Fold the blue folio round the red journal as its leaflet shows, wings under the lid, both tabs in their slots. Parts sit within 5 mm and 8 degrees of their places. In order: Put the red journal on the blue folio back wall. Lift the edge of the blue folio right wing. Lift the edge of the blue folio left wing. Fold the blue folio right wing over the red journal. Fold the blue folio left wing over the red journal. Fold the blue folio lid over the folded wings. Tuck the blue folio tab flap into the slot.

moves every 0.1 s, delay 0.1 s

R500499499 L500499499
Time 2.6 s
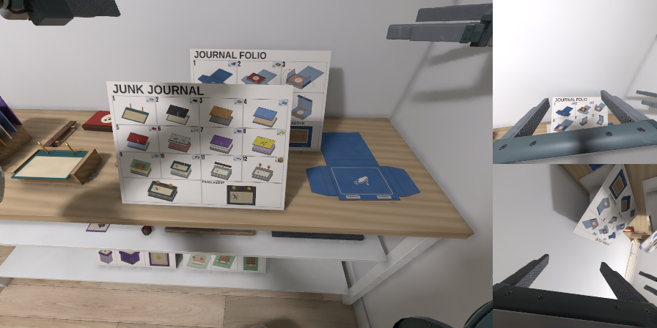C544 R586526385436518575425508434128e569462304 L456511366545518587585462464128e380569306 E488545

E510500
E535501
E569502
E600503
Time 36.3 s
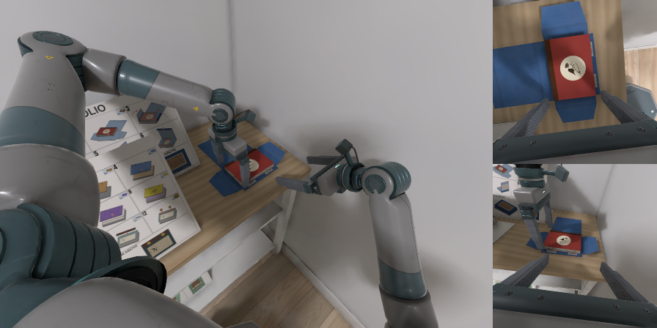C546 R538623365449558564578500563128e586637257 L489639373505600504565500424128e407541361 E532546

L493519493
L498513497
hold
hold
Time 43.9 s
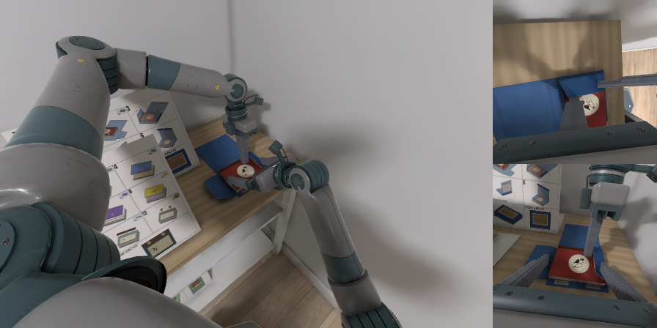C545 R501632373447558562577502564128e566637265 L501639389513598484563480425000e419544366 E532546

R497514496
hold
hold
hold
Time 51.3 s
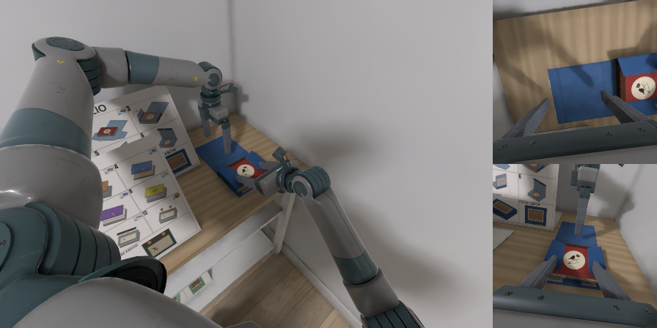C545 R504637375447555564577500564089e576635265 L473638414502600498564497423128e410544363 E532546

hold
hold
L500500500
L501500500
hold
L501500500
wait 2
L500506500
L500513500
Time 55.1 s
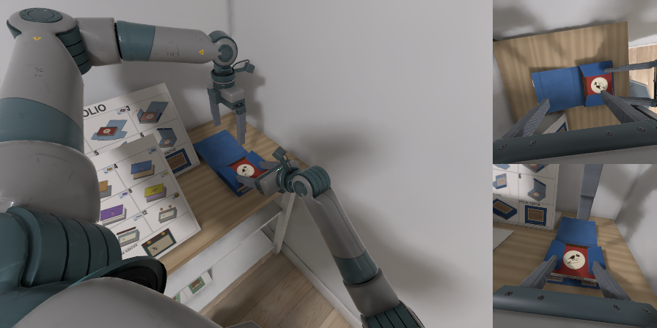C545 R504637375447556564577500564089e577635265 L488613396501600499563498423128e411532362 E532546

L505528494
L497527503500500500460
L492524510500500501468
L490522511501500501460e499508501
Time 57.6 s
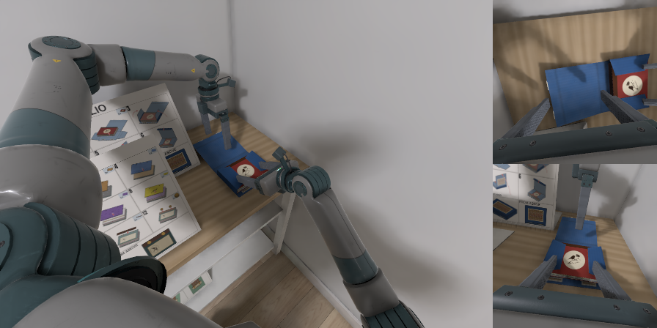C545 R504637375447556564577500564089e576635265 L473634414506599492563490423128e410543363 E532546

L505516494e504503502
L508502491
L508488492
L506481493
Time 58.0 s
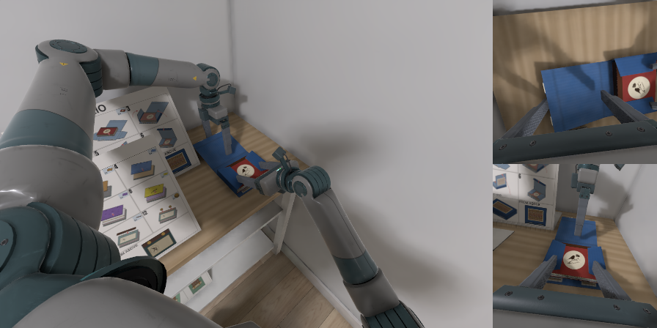C545 R504637375447556564577500564089e576635265 L474639412506599492563490423128e411545363 E532546

L506478492
L507477491
L508477490
L509477489
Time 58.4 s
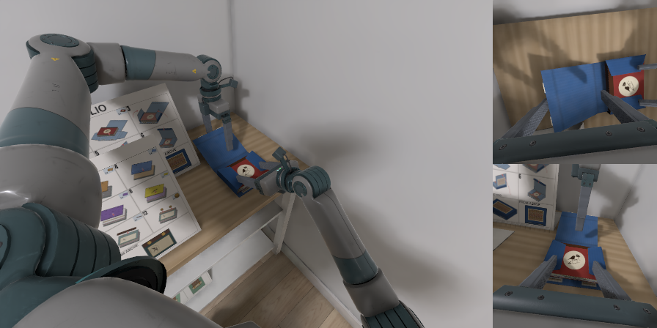C545 R504637375447556564577500564089e577635264 L476632410506600493563491423128e409542363 E532546

L511477487
L512478485
L515477481500500500500
L518477478501500501500
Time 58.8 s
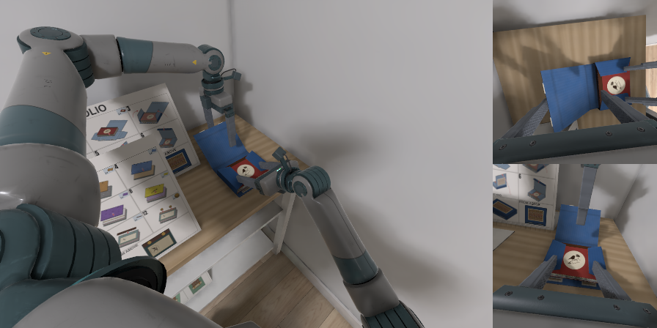C545 R505637375447556564577500564089e577635265 L479624407506600493563491423128e409539362 E532546

L522477473502500502500e506483500
L525479469502500502500
L526489468502500502500
L524502471502500503487
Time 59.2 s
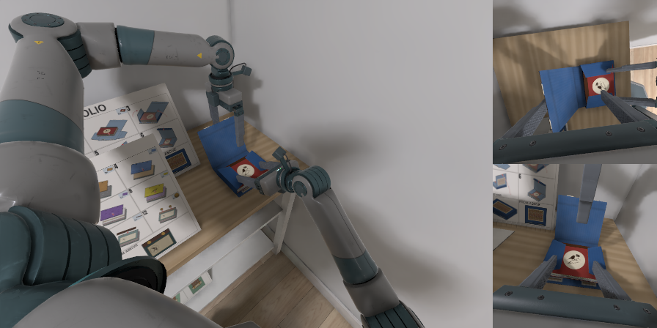C545 R504637375447556564577500564089e576635265 L487616397504600496563495423128e410534362 E532546

L513514484502500502500
L502521498501500501460
L493523508501500501466
L490523512501500500461
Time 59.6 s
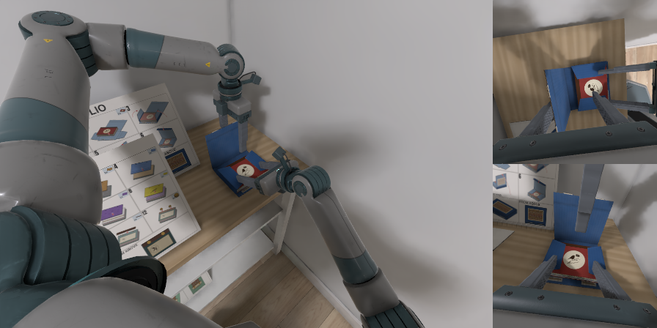C545 R504637376447556564577500564089e576635265 L491620393501600499564499423081e413533363 E532546

L490522512
L490520511501500500500
L494513508
L497507504
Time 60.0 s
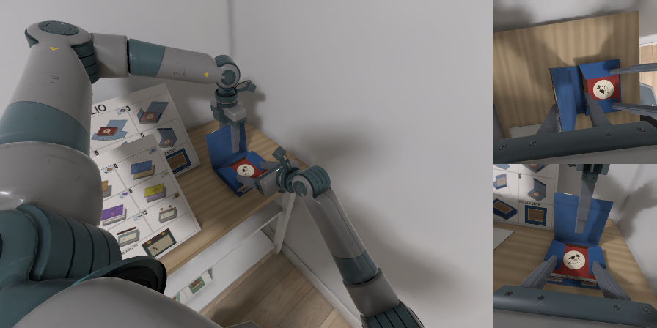C545 R504637375447556564577500564089e576635265 L487628397501600500564499423048e412537363 E532546

hold
L500500500500500501460
L500499500500500501460
L500499500500500500460
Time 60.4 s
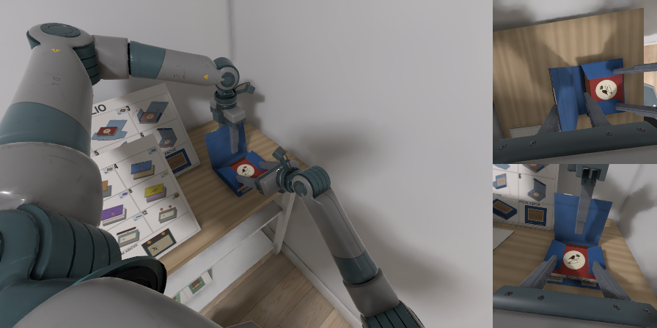C545 R504637375447556564577500564089e576635265 L487629398500600500563500423030e412538364 E532546

L500500499500500500485
hold
L500500500
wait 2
L502496498502500502500
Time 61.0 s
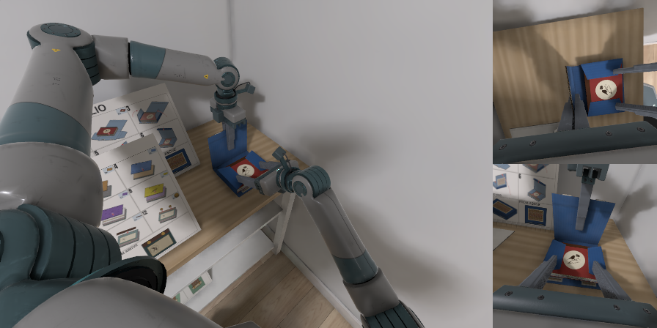C545 R504637375447556564577500564089e576635265 L487629398500600500563500423002e412538364 E532546

L503492496504500503500
L505489493505500504500
L507489492505500504500
L508490491505500504500e512489503
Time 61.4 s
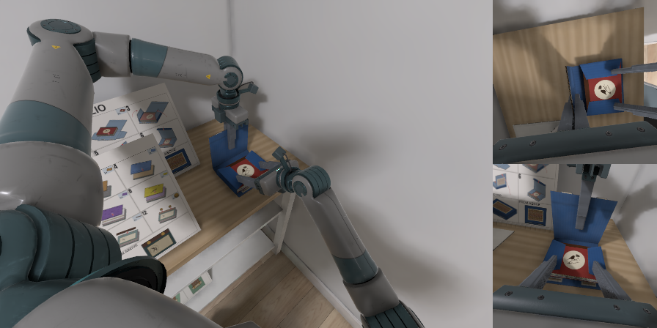C545 R504637375447555564577500564089e576635265 L488627396497600504564505423002e413537364 E532546

L508491490505500504500
L509493489505500503500
L510494488504500503500
L510496488504500503500
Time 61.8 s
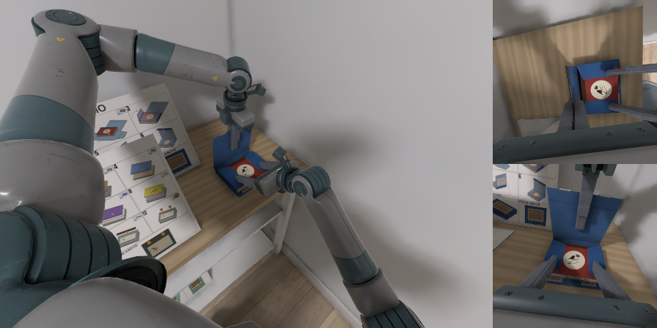C545 R504637375447556564577500564089e576635264 L490624393491599511563514424002e417533364 E532546

L510498488503500503500
L507499491
L505499494500500500517
hold
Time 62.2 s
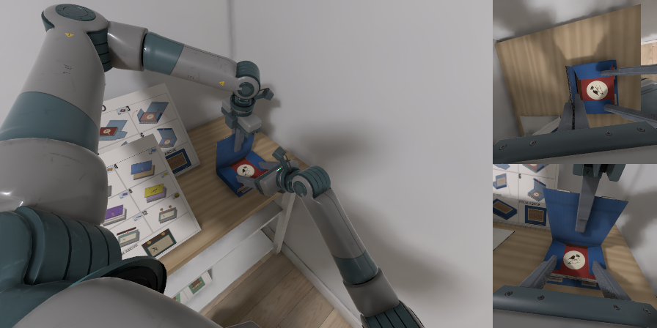C545 R504637375447556564577500564089e576635265 L493624390487598516562520425002e422531366 E532546

hold
hold
L500501500500500500517
hold
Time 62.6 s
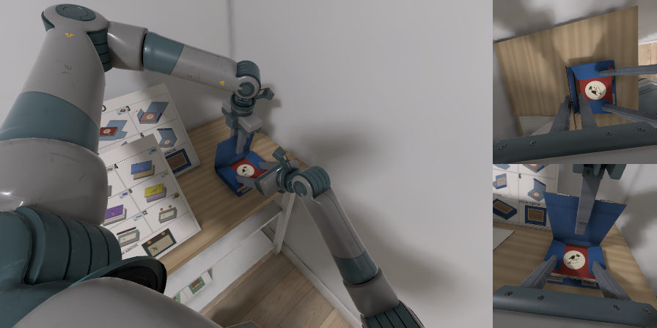C545 R504637375447556564577500564089e576635265 L493624390488598515563519424033e422531366 E532546

L501498498500501499500
L506490493500501496500
L512480486500501492500
L519474478500501487500
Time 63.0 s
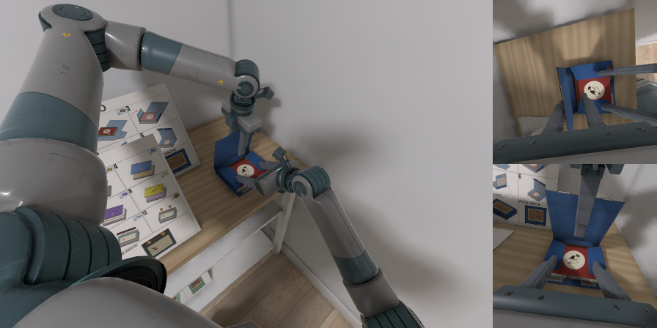C545 R504637375447555564577500564089e576635265 L494622388490598515562518424036e421531366 E532546

L524474472499501483500e476498491
L526485469498501479500e474504490
R501515498 L526496470497500478496
R501511498 L524509471496500477500
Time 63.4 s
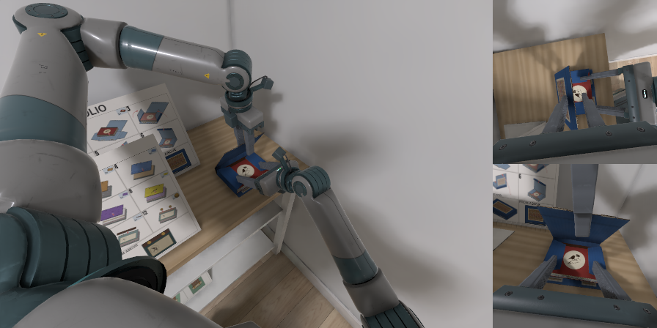C545 R504637376447556564577500564089e576635265 L502615379511598515564504423036e413530363 E532546

R501507499 L523516473495500478494
R501503500 L519520478496499480500
R500499500 L513520483496499484500
R500498499 L507514490
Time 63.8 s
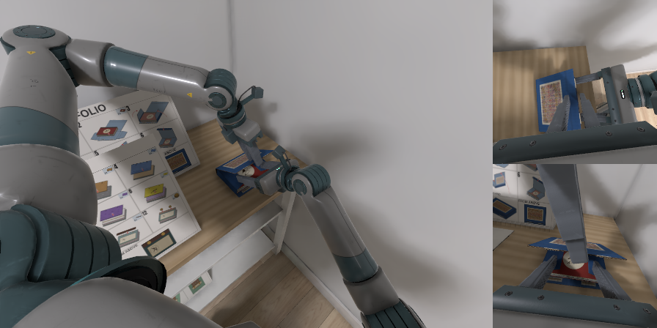C546 R505637375448557563577500563089e576635265 L510620370535593510563485424026e404538359 E532546

L503506494499500495500
L502501497
hold
hold
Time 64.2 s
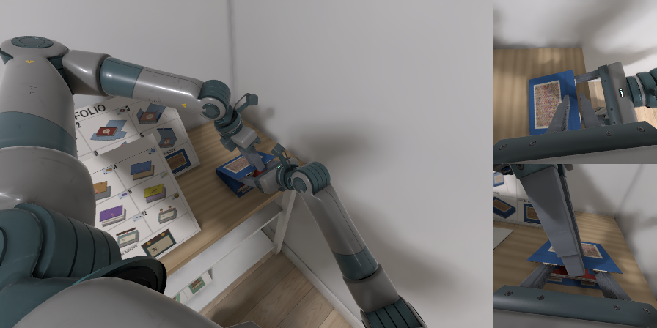C546 R505636375448559562577500563089e576634266 L511623368541591509562479424026e401542358 E532546

hold
hold
R509499488
R519497476 L500501499
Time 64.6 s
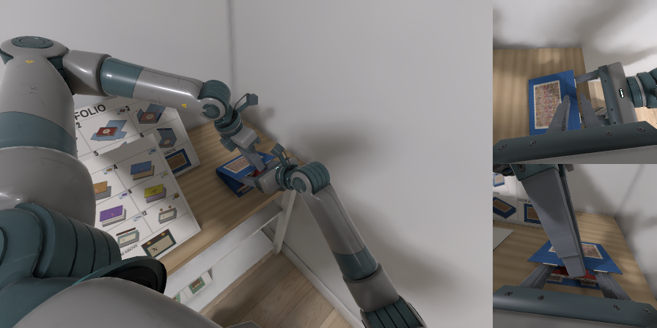C546 R505636375449559562577500564089e576634266 L511623368541591509562479424026e401542358 E532546

R530497463 L502506497
R536495458 L504513495
R538492465500498500500 L505519493
R536488478500496500477 L505522492e511506506
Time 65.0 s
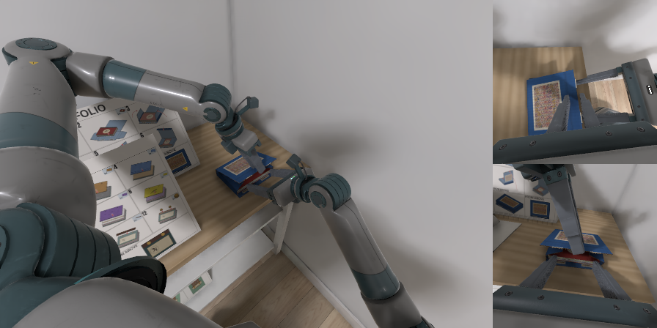C546 R515635363449559563577500563089e584637258 L512626368541591509562479424026e401543358 E532546

R531485496500493500500 L504523493
R526483510500492500460 L503522495
R520483521500491500468e516477522 L502515497
R512485527500491500462
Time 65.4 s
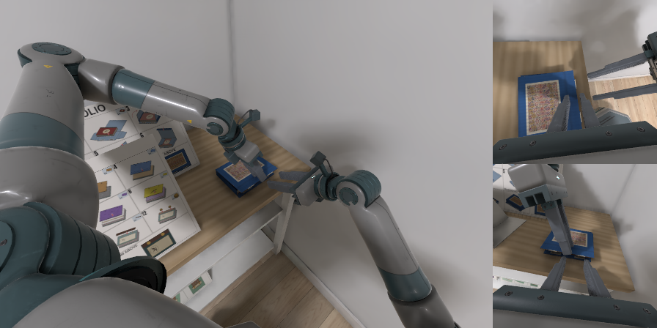C546 R525630362444559558572500569034e595634256 L513634366541591509562479424026e404545360 E532546

R494492533499490499500
R476501538499489498495
R466509538499490498500
R467514533499492498500 L500500498
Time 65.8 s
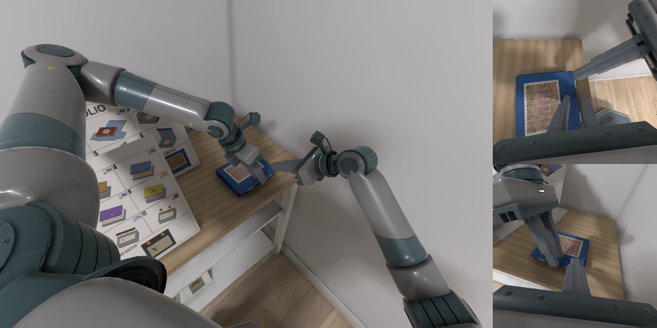C546 R522629374438560550563500578000e595625268 L513635366541591509562479424026e405546360 E532546

R478516521
R489517509500498499500
R498513501
hold
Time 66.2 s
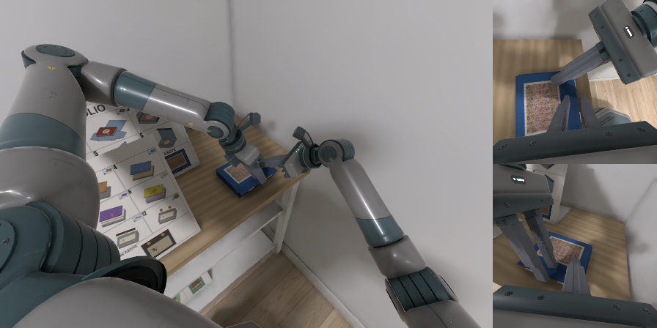C546 R515635381436562545558500582000e588620276 L513635365541591509562479424026e405546360 E532546

hold
hold
L497492503499500501500
R500499499 L493486508497501503500
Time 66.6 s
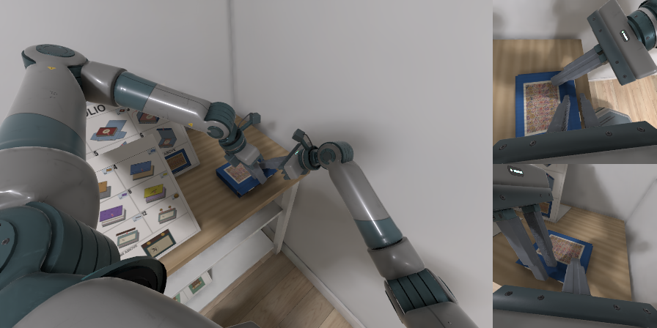C546 R515636381436562546558500581000e587621275 L513635365541591509562479424026e405546360 E532546

L486485514495501507500
L481490517493502510527
L479496519492503512500
L479501519492503513537
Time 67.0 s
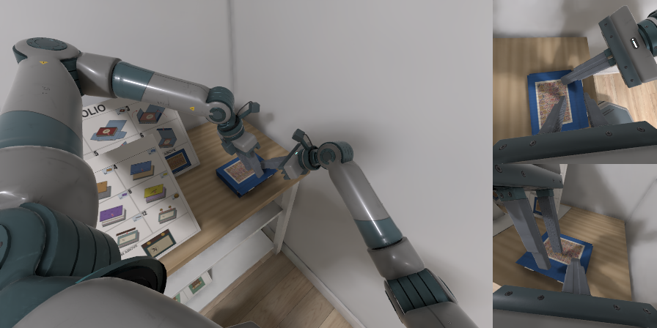C546 R515635382436562546558500581000e587621275 L508631371534594502563480425053e404543360 E532546

L479503518492503513500e519492508
L479504517492503513540
L481503515493503512540
L484502512494502510518
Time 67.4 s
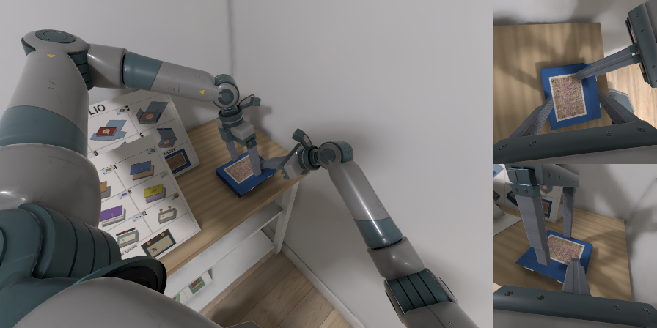C546 R515635381436562546558500581000e587621275 L500632377519598491562481424120e409540361 E532546

L490501507496502507500
L495500503
hold
hold
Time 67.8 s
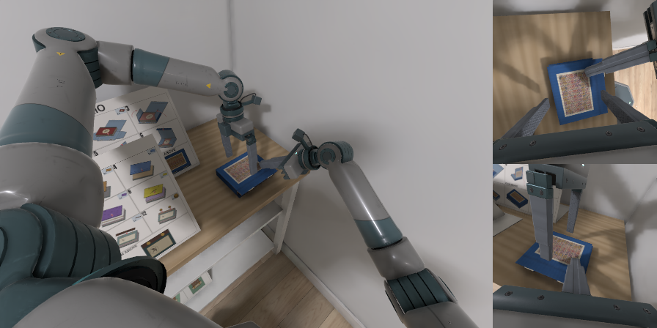C546 R515635381436562546558500581000e587621275 L497633380511598486562482424128e413540363 E532546

L500499499
hold
hold
hold
L500499498
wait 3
L501507496499499499500
L503516493498498498500
L504519491498498498500
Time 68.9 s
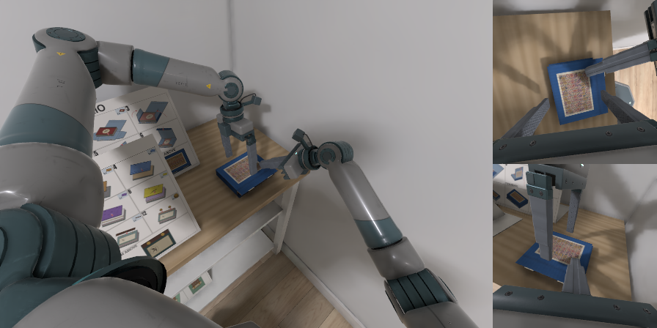C546 R515635381436562546558500581000e587621275 L497634380511598486562482424128e413540363 E532546

L505516491
L504510492502499501500
L503506494504500504500
L502504497508500506500
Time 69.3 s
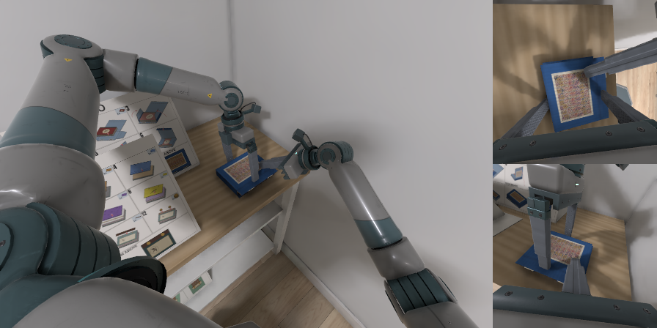C546 R515635381436562546558500581000e587621275 L498640377513598485564480425128e414543364 E532546

L501504499510500508500
L499506500511500509500e522492507
L499508500510500509500
R500502500 L498510500507499507500
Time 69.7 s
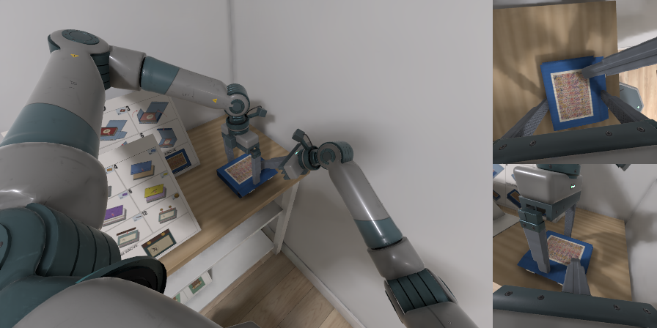C546 R515636382436562546558500581000e588621276 L499640378506600494564492424128e418541366 E532546

R500504500 L498509500505499505500
R500503500
hold
hold
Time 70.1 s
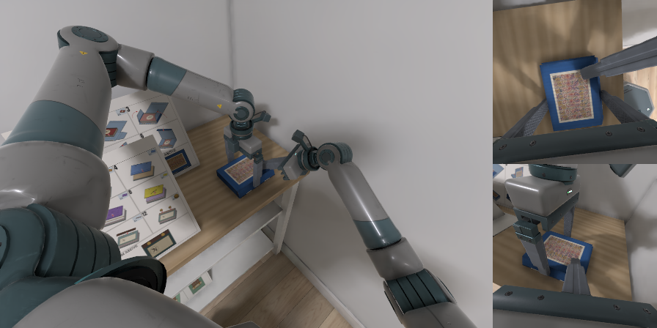C546 R515636382436561546558500581000e587622276 L499642378501600500565499424128e421540367 E532546

L498503500501500502490
L498502500501500501490
L498503500501500501490
L498503499501500502490
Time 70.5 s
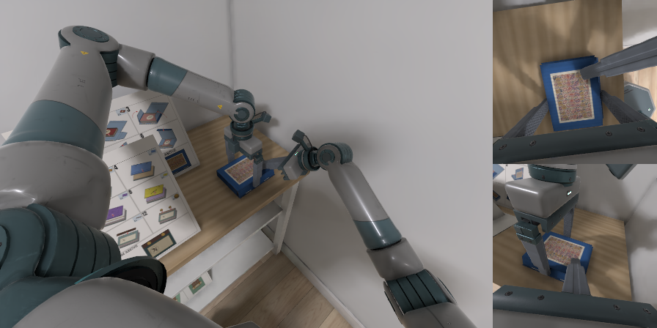C546 R515636382436561546558500581000e587622276 L499642378501600500565500424125e421540367 E532546

L498503499501500502490
hold
L499502498
hold
R501502499 L499502498500500501490
R503496501
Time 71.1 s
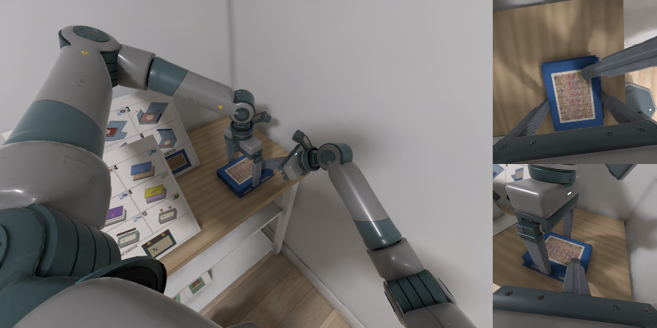C546 R515636382435561546558500581000e587622275 L499642378500600501565501424121e422540367 E532546

R506489505500502500500
R513487514501506501500
R519490522502510502500
R520500525502511503500
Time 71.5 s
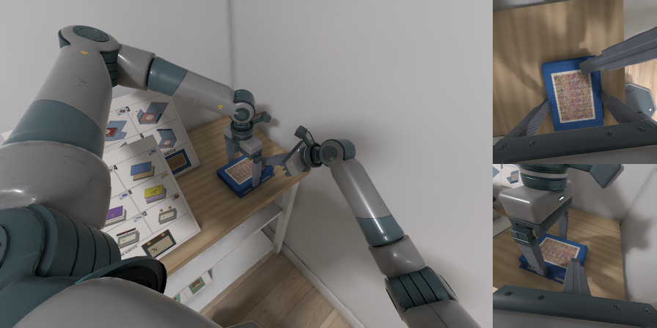C546 R518633385437561549561500579000e588620276 L499642378500600501565501424121e422540366 E532546

R517509523502510503500
R509517515502507502500
R502521507
R497517499
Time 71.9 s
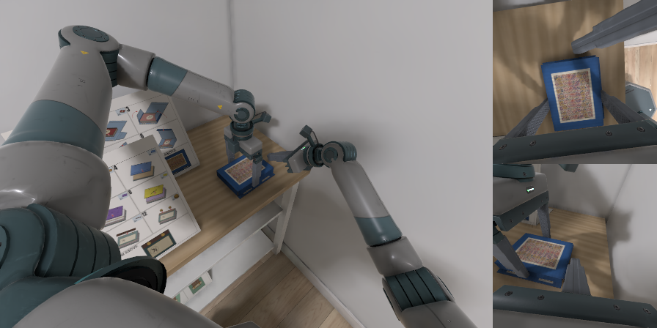C546 R523637392441558556569501572000e586621276 L499642378500600501565501424121e422540366 E532546

R494510495
R494503494
R494500494
hold
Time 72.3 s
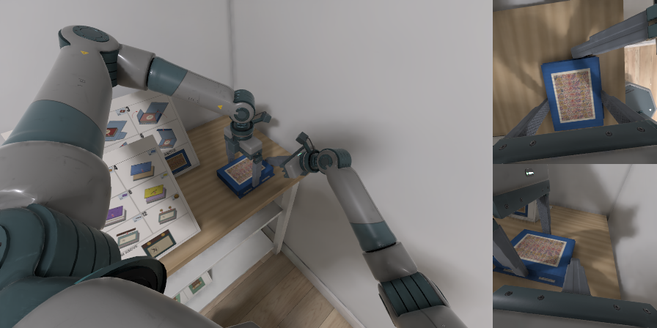C546 R521641392441557557570500572000e585624274 L499642378500600501565501424121e422540366 E532546

hold
hold
R504498500
R510495500
R516491494499501499500
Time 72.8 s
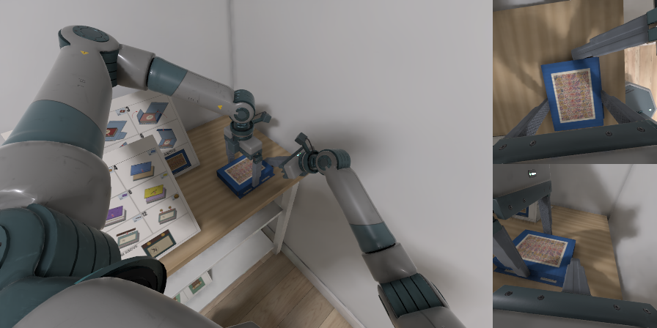C546 R521641391441557557570500572000e584624274 L499642378500600501565501424121e422540366 E532546

R519487487498502499500
R518485482498503498500
R517487483
R510491488499502499500
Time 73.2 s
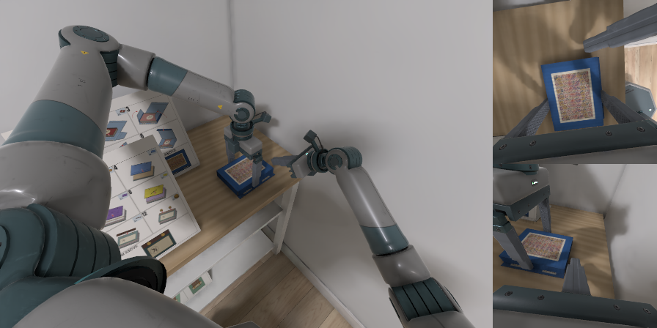C546 R527637387444559558572500570000e589624272 L499642378500600501565501424121e422540367 E532546

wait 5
R500498499
hold
hold
hold
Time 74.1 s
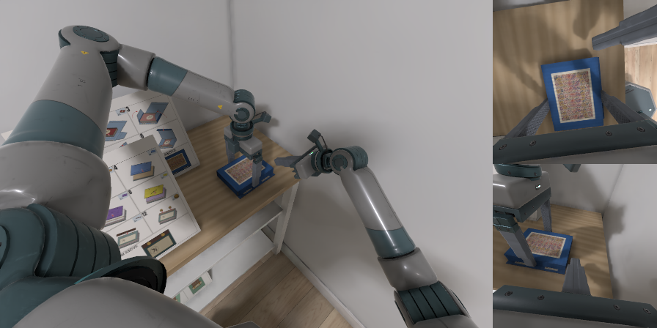C546 R529635385445560558573500569000e592624271 L499642378500600501565501424121e422540367 E532546

L499502498500500501510
hold
R501498498 L500499499
R504491491500501500500 L500489499
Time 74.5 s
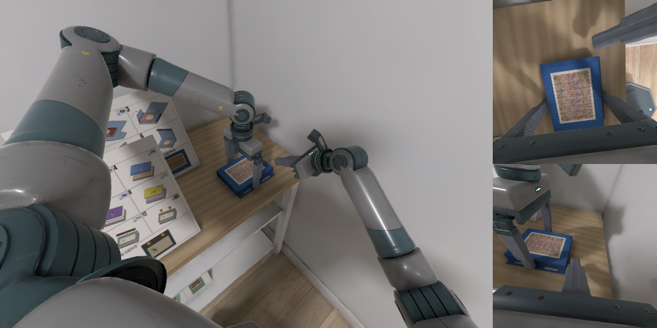C546 R529635385445560558573500569000e591624271 L498643377499600500565501424128e422540366 E532546

R509484482500502500522 L500478499500500499500
R513477475500503500500 L500464498502500497500
R515474471500504500532 L501454498504500494500e479483490
R515472470499504499500 L502444499507500491500e472480486
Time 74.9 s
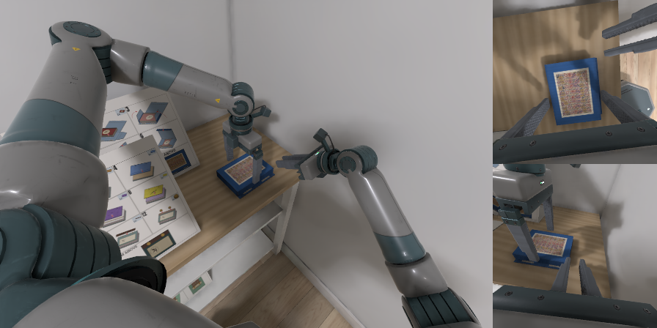C546 R532630380447560559575500567037e595625268 L498635377501600502565500424128e419538365 E532546

R515473469499504499528 L501440499509500489500e464481482
R515472470499504500500 L501443499510500488500
R515473470499504500540 L501451498509500490500
R515474472500504500540 L501469498
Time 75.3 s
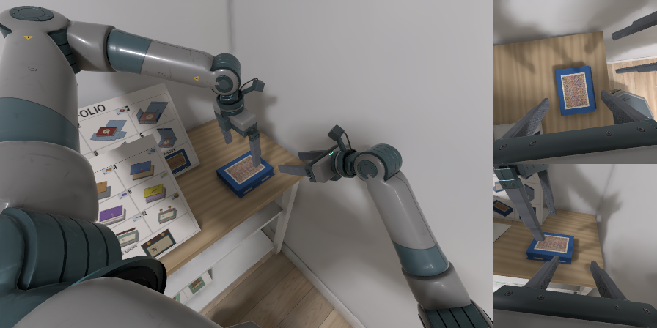C546 R537620369451561562578500562093e601625264 L499615378515598513565500424128e408531360 E532546

R514477475500503500520 L501485499502500497500
R509485483e506499496
hold
hold
